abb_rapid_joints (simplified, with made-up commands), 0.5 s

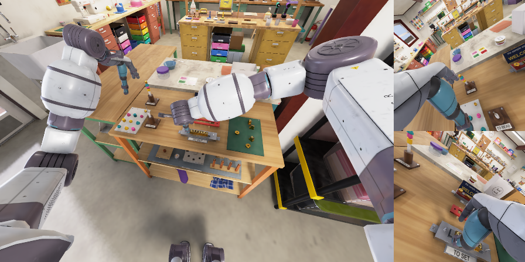R joints 109 17 -116 108 -135 80 -64, 653 74 905, 2 -2 -100, 98 -21 3, 27, tips 21 25 153, 22 90 155, 9 53 87. L joints 57 38 -10 103 38 -96 16, 763 381 1099, 0 0 -100, -100 0 0, 119, tips 21 13 152, 30 -130 154, 6 -130 154. Torso joints 513. Base. Camera 167 5 1478, 62 4 -79, 6 -100 0
T_ROB_R: MoveAbsJ [109.1,16.7,-116.1,107.8,-135.1,80.1,-63.8], v10, fine, tool0;
T_ROB_R: g_MoveTo 26.9;
T_ROB_R: Set_thumb [21.2,24.6,153.4];
T_ROB_R: Set_index [21.9,90.3,154.7];
T_ROB_R: Set_middle [9.0,53.4,86.6];
T_ROB_L: MoveAbsJ [57.1,37.9,-10.0,102.6,37.8,-95.7,15.6], v10, fine, tool0;
T_ROB_L: g_MoveTo 119.0;
T_ROB_L: Set_thumb [21.4,13.5,151.9];
T_ROB_L: Set_index [29.9,-129.6,153.6];
T_ROB_L: Set_middle [5.8,-130.1,154.5];
Set_torso [513.2];
Set_base [0.0,0.0,0.0];

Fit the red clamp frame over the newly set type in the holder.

T_ROB_R: MoveAbsJ [110.9,23.6,-117.1,102.3,-133.5,69.8,-74.1], v300, fine, tool0;
T_ROB_R: g_MoveTo 32.0;
T_ROB_R: Set_thumb [21.2,21.8,153.2];
T_ROB_R: Set_index [21.6,94.2,154.4];
T_ROB_R: Set_middle [8.1,54.0,92.0];
T_ROB_L: MoveAbsJ [57.1,37.9,-9.9,102.6,37.9,-95.7,15.6], v10, fine, tool0;
Set_base [-0.1,0.1,0.0];
